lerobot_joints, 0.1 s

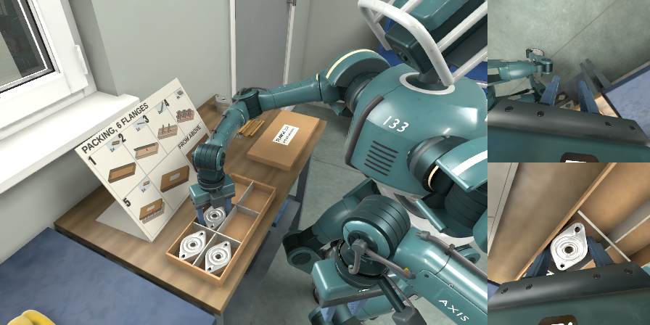R joints 69 25 -77 91 71 -93 138, 473 -81 18, 0 1 -100, -97 -26 0, 67. L joints 90 79 -73 133 102 -102 -34, 310 298 180, 0 0 -100, 100 0 0, 36. Torso joints 255. Base. Camera 515 496 679, -16 -76 -63, -98 21 0
{"right_j1.pos": 68.5, "right_j2.pos": 25.0, "right_j3.pos": -77.0, "right_j4.pos": 90.9, "right_j5.pos": 71.0, "right_j6.pos": -93.1, "right_j7.pos": 138.1, "right_grip.pos": 61, "left_j1.pos": 89.9, "left_j2.pos": 78.5, "left_j3.pos": -73.1, "left_j4.pos": 133.0, "left_j5.pos": 101.9, "left_j6.pos": -102.3, "left_j7.pos": -34.4, "left_grip.pos": 33, "t1.pos": 254.9, "forward.pos": 0.0, "left.pos": 0.0, "turn_left.pos": 0.0}

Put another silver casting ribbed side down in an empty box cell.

{"right_j1.pos": 69.2, "right_j2.pos": 25.1, "right_j3.pos": -76.3, "right_j4.pos": 91.4, "right_j5.pos": 71.7, "right_j6.pos": -94.1, "right_j7.pos": 138.4, "right_grip.pos": 61, "left_j1.pos": 89.9, "left_j2.pos": 78.5, "left_j3.pos": -73.1, "left_j4.pos": 133.0, "left_j5.pos": 101.9, "left_j6.pos": -102.3, "left_j7.pos": -34.4, "left_grip.pos": 33, "t1.pos": 255.0, "forward.pos": 0.0, "left.pos": 0.0, "turn_left.pos": 0.0}
